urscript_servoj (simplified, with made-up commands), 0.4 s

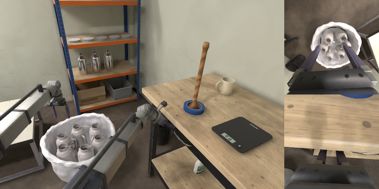R joints 5 130 126 -37 -54 -128, 833 -357 802, 54 -54 -64, -71 -71 0, 23. L joints 16 156 186 0 -90 0, 764 375 717, 0 0 -100, -28 96 0, 80. Torso joints 466. Camera 32 -427 1461, 82 26 -51, 32 -95 2
right: servoj([0.0885, 0.130, 0.126, -0.6522, -0.9451, -2.2260])
right: rq_move(182)
left: servoj([0.2800, 0.156, 0.186, 0.0026, -1.5719, -0.0011])
left: rq_move(0)
set_torso([0.466])

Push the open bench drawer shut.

right: servoj([0.0708, 0.124, 0.120, -0.6660, -0.9540, -2.2063])
